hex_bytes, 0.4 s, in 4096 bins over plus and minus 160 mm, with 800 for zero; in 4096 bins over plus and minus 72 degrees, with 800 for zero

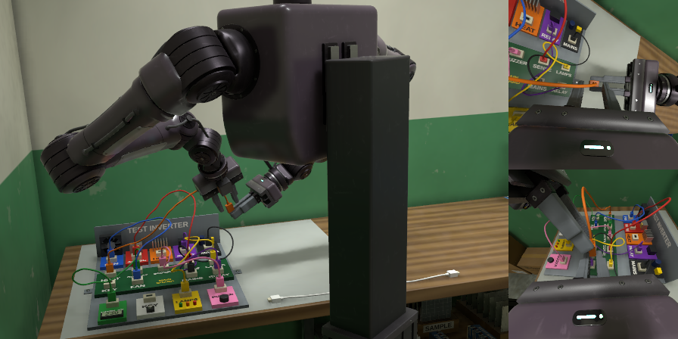R -71 434 1377, -81 50 -30, -35 0 94, 11. L -87 401 1359, 17 81 56, 86 -40 32, 34. Base. Camera 1442, -1 23 97, 100 5 0

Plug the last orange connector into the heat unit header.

7FE8017FC800800800FFF81281887D876801843FFF800800800
